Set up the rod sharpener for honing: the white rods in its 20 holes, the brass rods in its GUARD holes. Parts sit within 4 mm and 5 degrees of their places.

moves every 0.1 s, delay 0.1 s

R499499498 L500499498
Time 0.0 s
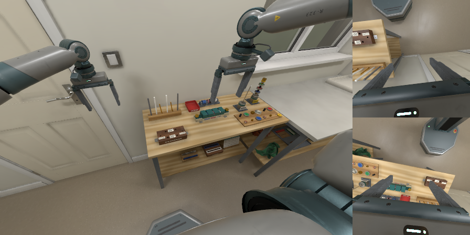C545 R556580359500600500405500467128e621491307 L405601370500600500406500467128e372543292

B500499495
B500497482
R501499499 B501495465
B501492450
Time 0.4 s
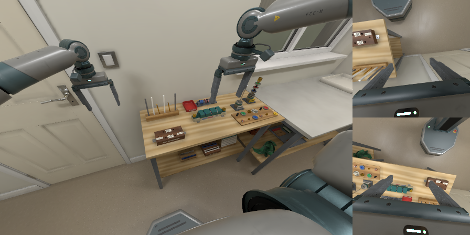C545 R556580359500600500405500467128e620491309 L406602370500600500406500467128e372543291

B501490440
B501490436
B501491437
L498499498 B501492444
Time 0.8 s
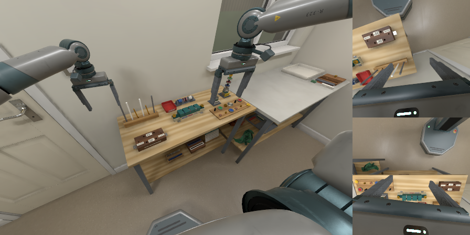C545 R556580359500600500405500467128e618491309 L406601370500600500405500467128e369543288

B501493456
B501496472
hold
hold
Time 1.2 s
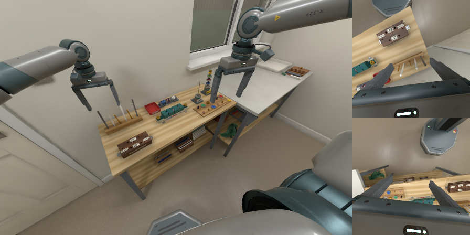C545 R556580359499600500405499467128e619491307 L405601370499600499406499467128e371543292

hold
hold
hold
hold
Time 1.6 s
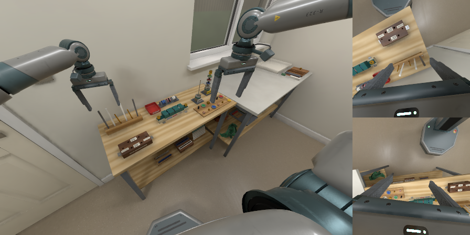C545 R556580359500600500405500467128e621491307 L405602370500600500406500467128e372543292

hold
hold
L499499498500501500460
L499499499500504500460
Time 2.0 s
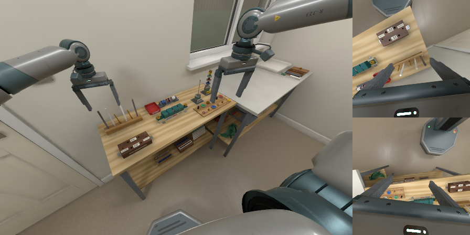C545 R556580359500600500405500467128e621491307 L405601370500600500405500467128e372543292

L498500501501508500460
L497501502501513500460
L496501503501517499460
L495501503502520499484
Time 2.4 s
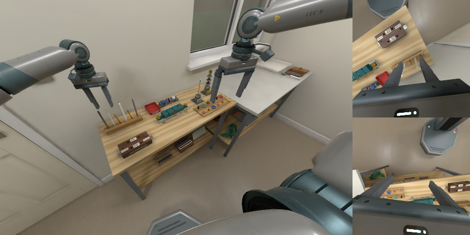C545 R556580359500600500405500467128e621491307 L405602371500600500402500479047e372544292

L495501504502521499500
L495501504502521500500
L496501504502521500500
L496501504502522500500
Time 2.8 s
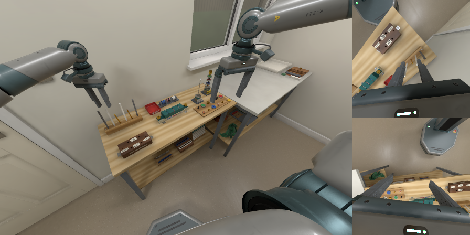C545 R556580359500600500405500467128e621491307 L403602373501600502400501505042e372545292

L496501504502522499500
L495501504501522499500e503499502
L495501504501521499500e503500502
L496500504502521500500
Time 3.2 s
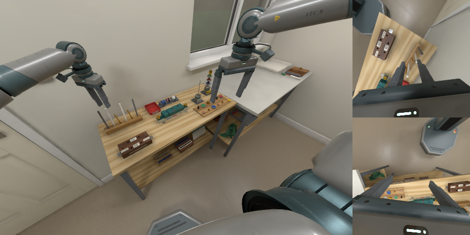C545 R556580359500600500405500467128e621491307 L402603375503600503405502532042e372546292

L496500504502521500500
L496501504502522500500
L495501504502522499500
L495502504502522499500
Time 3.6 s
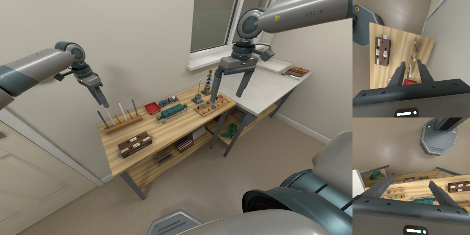C545 R556580359500600500405500467128e621491307 L400604377504600504418501557042e372546293

L496504503502521500500
L497513503502520500500
L497524503501517500500
L497535501501512500500
